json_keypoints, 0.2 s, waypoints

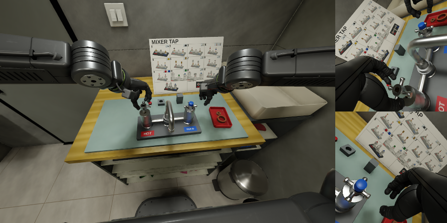R 447 -188 143, 0 0 -100, 100 -1 0, 20, tips 13 23 105, 20 56 105, 5 56 105, -8 34 55, -18 33 50. L 435 53 162, 0 0 -100, -80 60 0, 36, tips 13 -15 104, 20 -63 105, 5 -63 105, -9 -34 55, -18 -33 50. Base. Head -6 48. Camera 132 -8 444, 67 -7 -74, -10 -99 0
{"right": {"points": [446.9, -188.0, 262.9, 426.8, -187.8, 142.9, 467.1, -188.2, 142.9], "thumb": [12.8, 22.7, 104.5], "index": [20.0, 55.5, 105.3], "middle": [5.5, 55.8, 105.1], "ring": [-8.1, 33.7, 55.4], "little": [-17.9, 32.6, 50.2]}, "left": {"points": [435.1, 52.4, 281.7, 412.4, 69.3, 161.8, 456.8, 35.8, 161.6], "thumb": [12.8, -15.2, 104.3], "index": [20.3, -63.3, 105.3], "middle": [5.4, -63.4, 105.1], "ring": [-8.5, -34.3, 55.1], "little": [-17.6, -32.9, 49.6]}, "base": [0.0, 0.0, 0.000], "head": [-0.100, 0.836]}

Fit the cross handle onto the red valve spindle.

{"right": {"points": [446.9, -188.1, 262.9, 426.8, -187.9, 142.9, 467.1, -188.2, 142.9], "thumb": [13.3, 22.8, 104.8], "index": [19.9, 56.0, 105.1], "middle": [5.5, 55.6, 105.1], "ring": [-8.1, 33.8, 55.5], "little": [-17.7, 32.7, 50.0]}, "left": {"points": [435.2, 52.6, 281.6, 419.2, 64.4, 161.7, 450.2, 41.0, 161.5], "thumb": [12.8, -26.2, 104.3], "index": [20.3, -52.3, 105.3], "middle": [5.4, -52.4, 105.1], "ring": [-8.6, -34.3, 55.2], "little": [-18.1, -32.9, 49.1]}}
